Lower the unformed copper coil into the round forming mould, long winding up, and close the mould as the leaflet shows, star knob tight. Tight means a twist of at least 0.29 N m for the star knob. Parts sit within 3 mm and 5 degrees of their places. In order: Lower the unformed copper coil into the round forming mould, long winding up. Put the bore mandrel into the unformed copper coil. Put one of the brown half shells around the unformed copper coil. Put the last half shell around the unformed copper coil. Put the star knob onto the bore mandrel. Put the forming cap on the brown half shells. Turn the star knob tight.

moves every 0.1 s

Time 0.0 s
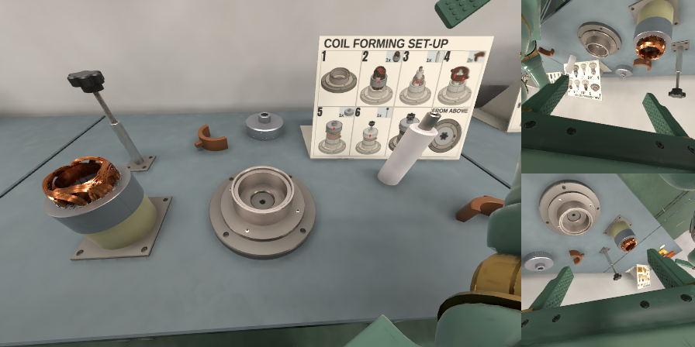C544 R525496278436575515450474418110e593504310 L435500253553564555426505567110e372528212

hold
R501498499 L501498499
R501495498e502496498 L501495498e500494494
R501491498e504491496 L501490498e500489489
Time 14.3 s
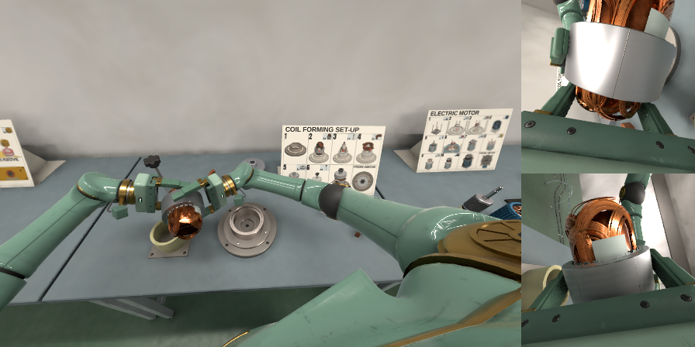C544 R444599319421501439501400498110e549588316 L446601332592536518466593487081e394575249

R501497498497500499500
hold
L500496498500500500529
R501497499497500499500 L501498498500500499500
L501498498499499498500
R499490499498500502500
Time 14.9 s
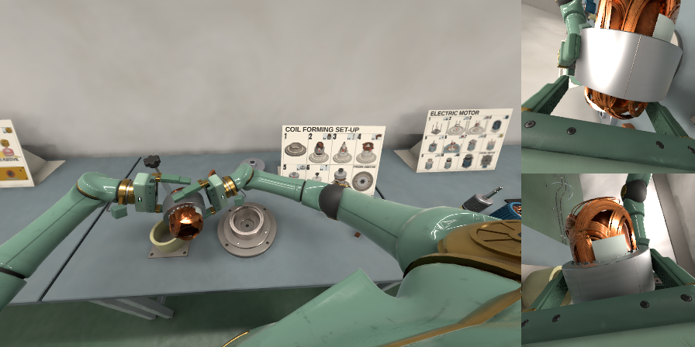C544 R444601320421502439498400500110e549588316 L447600332592534518468594487110e394575249

hold
L501500497500500500500
R501493498
L494498497
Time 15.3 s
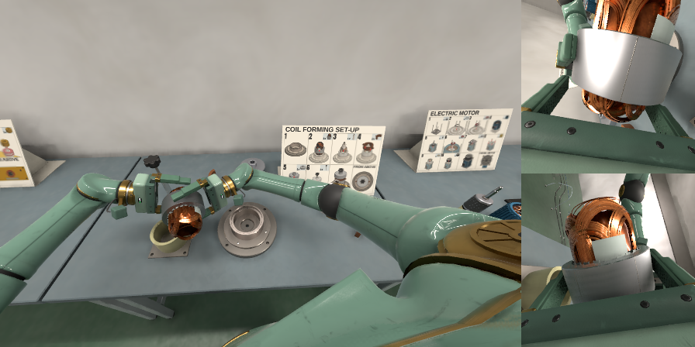C544 R444600319421501439498400500110e549588316 L447600332593533518469594486110e394576248

L484496496
L478495494
L477495492
L484497490502498498500
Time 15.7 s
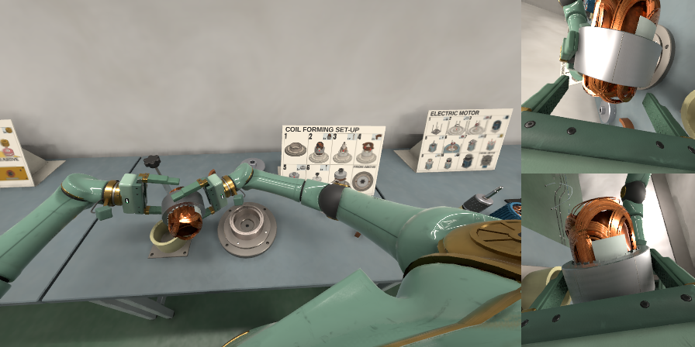C544 R444600319421501439498400500110e549588316 L438599330592533518469594486110e391573247

L495499488503495495500
L504500483504493493500
L508500479506491491500
R501494498 L509499476507490489500
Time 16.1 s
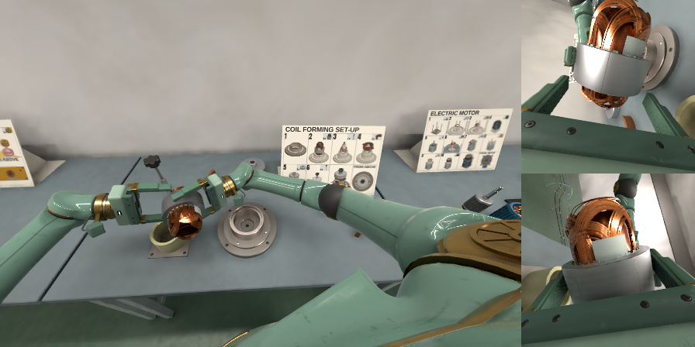C544 R444600319421501439498400500110e549588316 L438599324593523529479597489110e387580235

L509499475508489488500
L510500475508488488500
L510500474507488489500
L512500475506487491500
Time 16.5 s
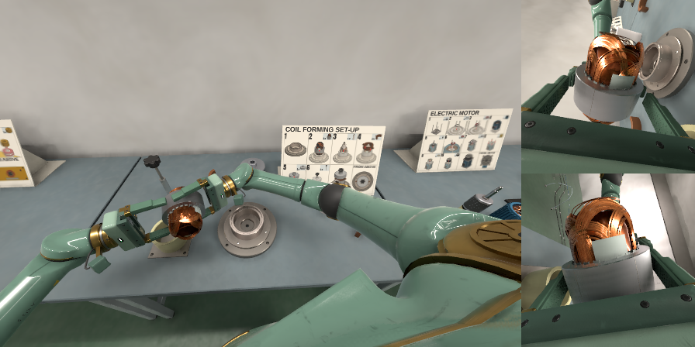C544 R444600319421501439498400500110e549588316 L441599314589504546497600498110e388591215

L514500477504486495500
L515499482502486497500
L514498487500489499500
L515498496500493499500
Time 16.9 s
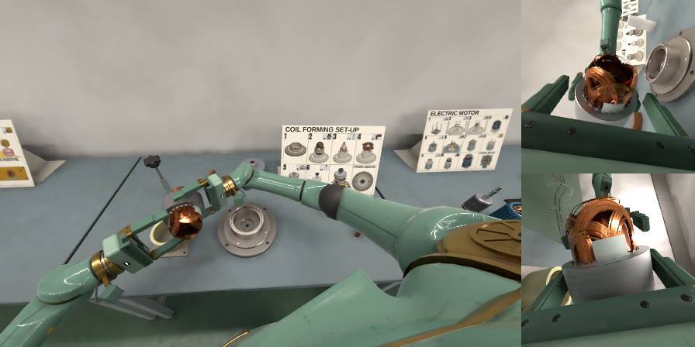C544 R444600319421501439498400500110e549588316 L446599307578498562502600501110e391595200

L518499507
L520499513
L518498513
L512498507
